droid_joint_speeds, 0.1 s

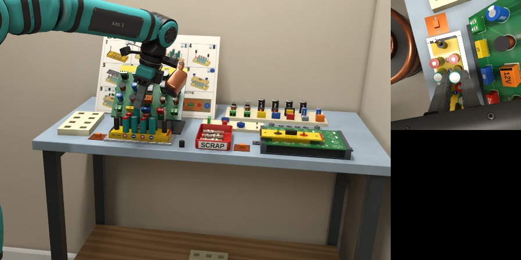R joints 30 1 101 14 87 60, 583 -238 955, 0 27 -96, 100 -2 0, 17. Camera -696 -525 1312, 94 9 -32, 10 -99 3

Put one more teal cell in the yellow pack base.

[0.00, 0.02, 0.12, 0.00, -0.13, -0.03, 1.00]
